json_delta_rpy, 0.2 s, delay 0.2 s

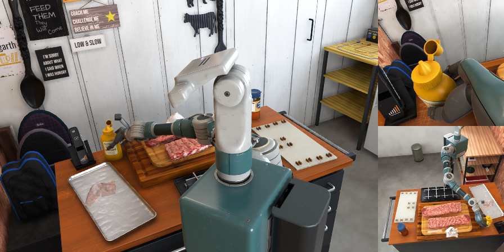R 845 -306 77, 64 45 -62, 58 -81 0, 49, tips 15 11 124, 21 72 126, 4 77 125, -12 71 122, -28 64 109. Base. Camera -207 476 826, 53 -70 -48, -82 -57 -8

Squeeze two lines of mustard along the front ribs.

{"arm": {"position": {"x": 1.1, "y": 0.2, "z": 17.8}, "grip": 0.31, "thumb": {"thumb_x": -0.7, "thumb_y": 0.1, "thumb_z": 0.0}, "index": {"index_x": 0.1, "index_y": -3.3, "index_z": -1.3}, "middle": {"middle_x": 0.0, "middle_y": -1.9, "middle_z": -0.5}, "little": {"little_x": 0.9, "little_y": -0.7, "little_z": 0.0}}}
